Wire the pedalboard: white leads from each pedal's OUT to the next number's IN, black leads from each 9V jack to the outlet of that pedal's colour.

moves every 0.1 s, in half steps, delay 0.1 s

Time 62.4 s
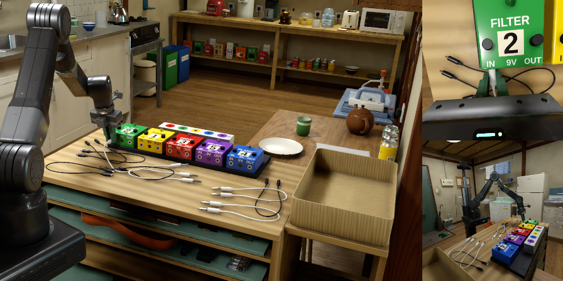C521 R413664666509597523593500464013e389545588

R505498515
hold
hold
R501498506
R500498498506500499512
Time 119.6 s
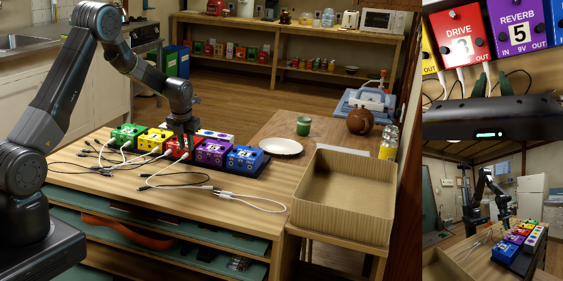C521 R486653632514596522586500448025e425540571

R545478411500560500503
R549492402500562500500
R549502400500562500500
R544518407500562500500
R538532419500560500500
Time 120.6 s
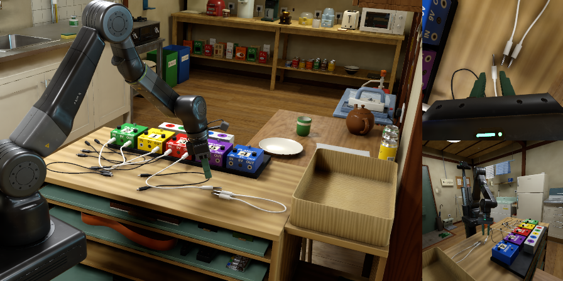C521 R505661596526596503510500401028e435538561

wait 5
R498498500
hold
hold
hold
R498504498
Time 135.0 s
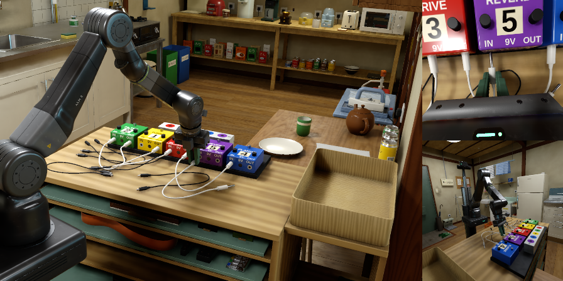C521 R493664627510597524593500464013e433544571

R506498519
R506498519
R506498519
R506498521
R506498521
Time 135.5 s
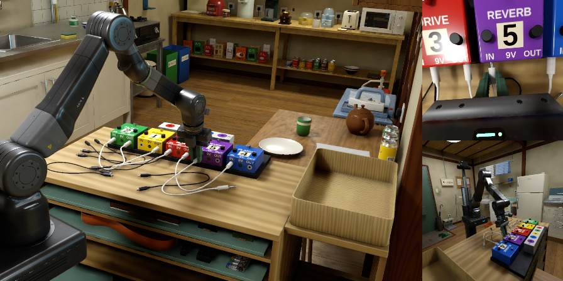C521 R495664631509597524593500464013e434546573

R509498523
R508498521
R506498517
R505498515
hold
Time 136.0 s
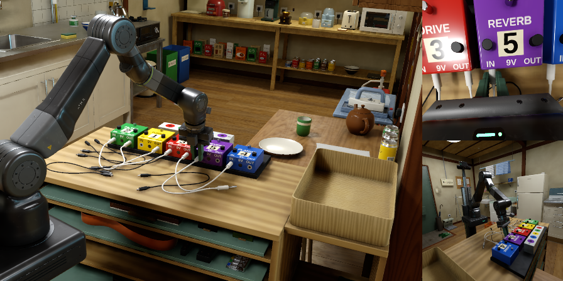C521 R496664634509597523593500464013e435549575

hold
R501498506
R500498498504500497512
R497498496
R497498496
hold
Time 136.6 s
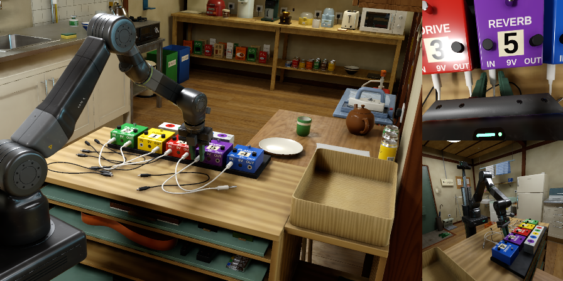C521 R495664634510597524593499464025e434548575

hold
R499490496
R499480494500504500500
R503462487500512500500
R511448475500520500500
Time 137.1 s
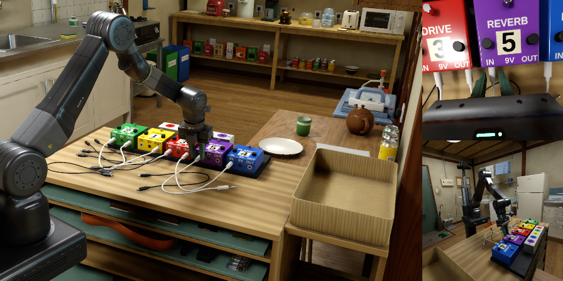C521 R495661633510597524592500462025e434546573

R525442452500536500500
R539448433500548500503
R552466414500556500500
R558486402500560500500
R558508402500562500500
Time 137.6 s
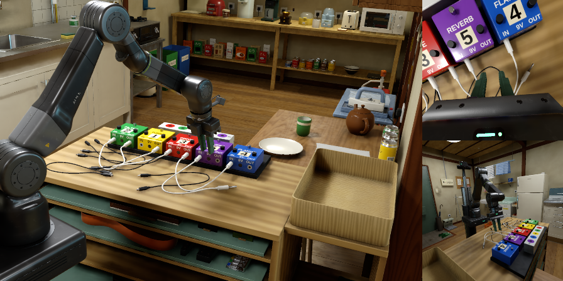C521 R505650617518597518570500429026e433539564

R553526410500562500500
R542546428500554500500
R530554449500542500500
R516544470500526498500
R507528484500514498500
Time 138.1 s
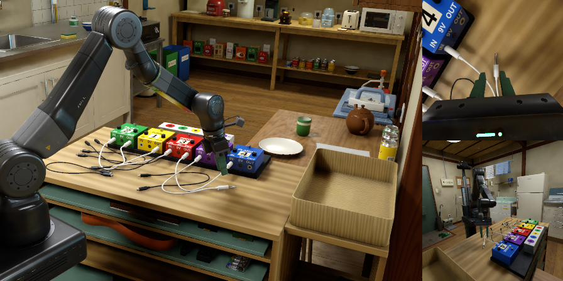C521 R517659598524597508530500405028e441541560

R499514494
R498504498500502500500
hold
hold
R498502500
R498510498500498498495
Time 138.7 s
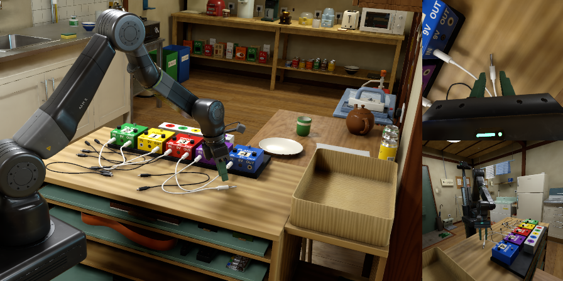C521 R518662596525597507526500403028e443543561

R498522498
R498532498500498500493
R498534498
R497528496
R498520498
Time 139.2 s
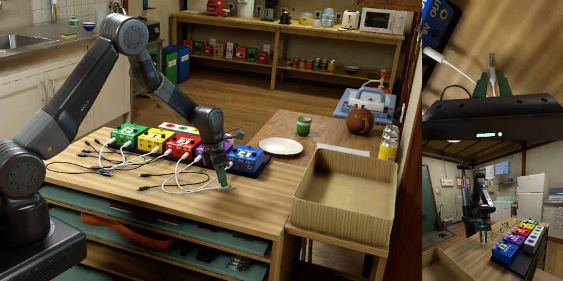C521 R518669596525597507527500404021e445546563

R498512498
R498504498
R498500498
hold
R498498500500498500479
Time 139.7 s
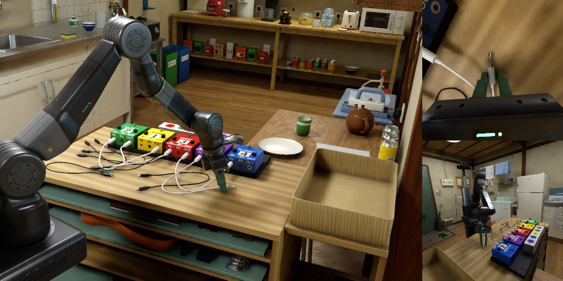C521 R518672596525597507527500404021e446548564

hold
R498498500500500500500
hold
hold
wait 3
R498492498
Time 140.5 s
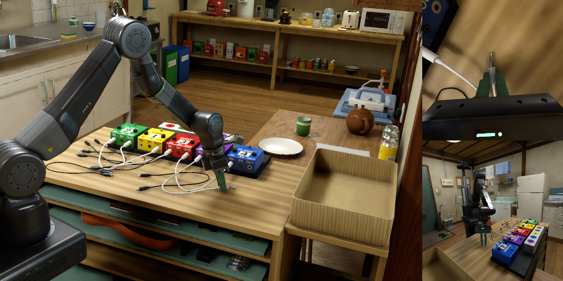C521 R518672596525597507528500404013e446548564

R500482498
R502468502500494500500
R505458505500484500500
R512448510500470500500
R521440514500458500500
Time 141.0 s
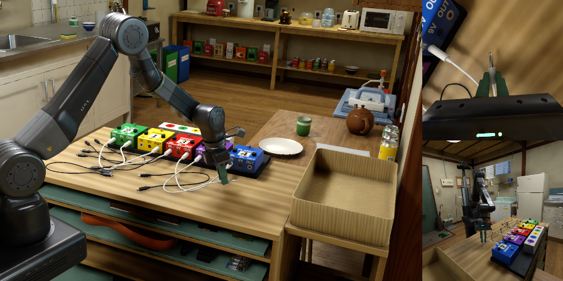C521 R519665597524597509535500406013e445545562

R531446520500446500500
R540458525500438500500
R547478529500434500500
R549496531500434500500
R543516528500442500500
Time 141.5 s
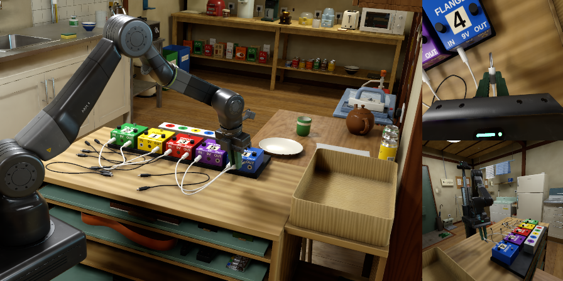C521 R529655604516597520578500437013e448546559

R531526522500456500500
R518530517502472498500
R509528513502484498500
R502522508
R501514504500498500500
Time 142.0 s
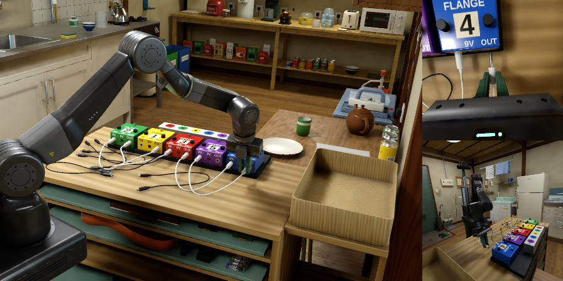C521 R536662609510597524593500464012e457557562

hold
hold
hold
hold
R499498504
R500498510
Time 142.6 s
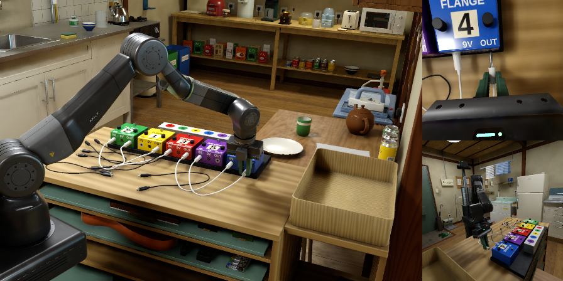C521 R536664609509597524593500464012e458558563

R503498514
R503498516
R506498519
R506498519
R506498519
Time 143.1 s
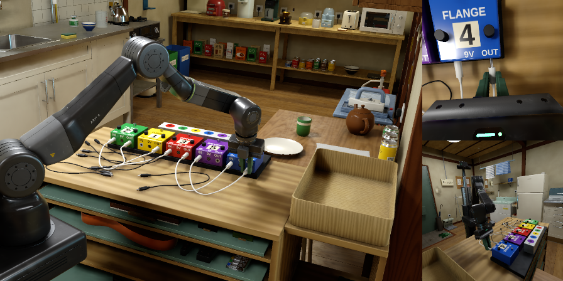C521 R537664613509597524593500464012e458561565

R506498519
R506498521
R507498525
R507498523
R506498517502500498500
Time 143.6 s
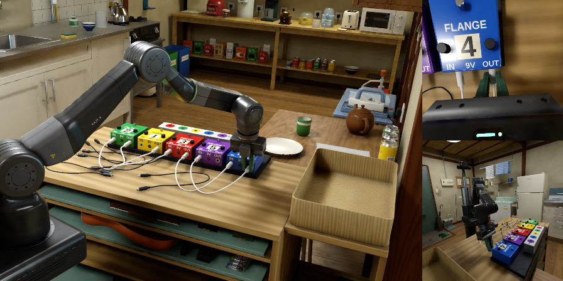C521 R539664617509597523593500464013e459564567

R506498517
R506498517
hold
hold
R502498508
R498498498504500497512
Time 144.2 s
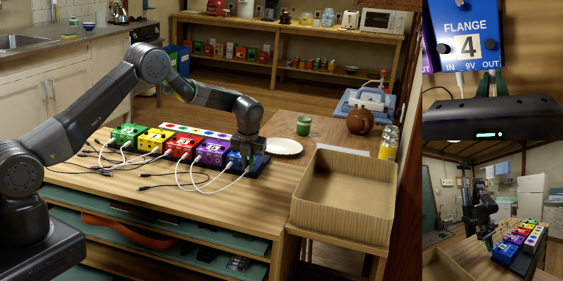C521 R539664617508597522593500464013e459565568

R495498497
R496498499
hold
hold
hold
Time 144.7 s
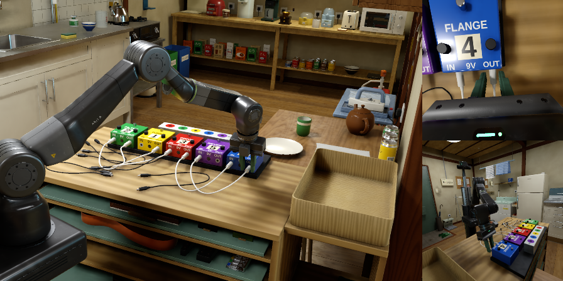C521 R539664617509597524593500464025e459564567

R498496498
R498490498
R495480497500498500500
R485462497500488500500
R473448497500476500500
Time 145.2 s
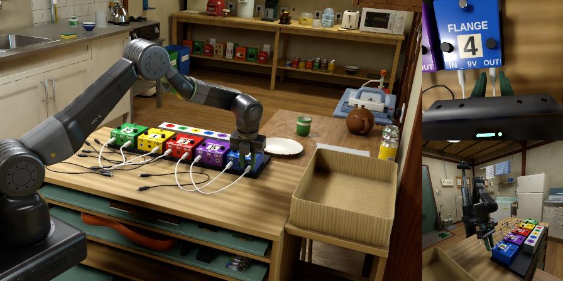C521 R538661617509597524594500466025e458562566

R451442498500458500500
R428450496500444500500
R406466499500434500500
R394482499500430500500
R385492497500428500500
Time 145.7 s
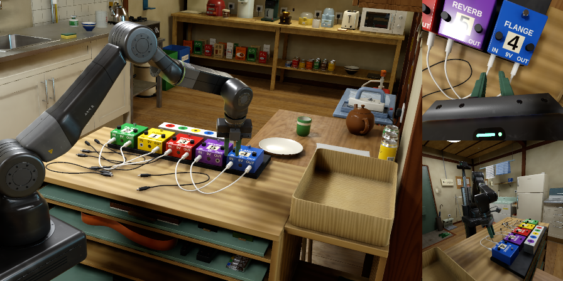C521 R521650616498597526599499512025e450551563

R383496496498428500503
R383498496498428502500
R383500496500428502500
R383500496500428500500
R382498494498428500500
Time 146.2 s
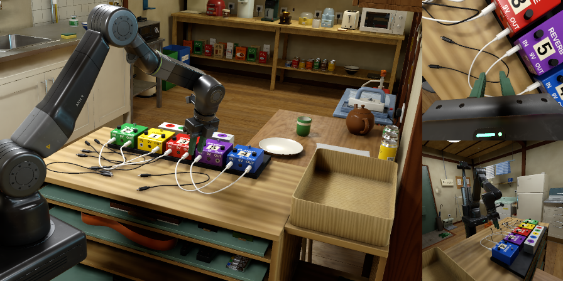C521 R490650615482597518571500571028e438541562

R384498493498428500500
R389502494500428502500
R397516495500428502500
R409530492500430500500
R429544494500440500500
